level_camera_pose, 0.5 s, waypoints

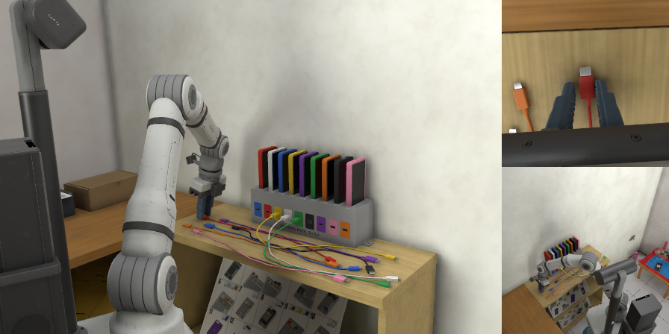R -161 510 1514, -20 97 16, 61 0 79, 22. Camera 532, -1 24 97, 100 4 0
R460628628480597516561500579022

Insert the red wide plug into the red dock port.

R460630629480597516561500579000
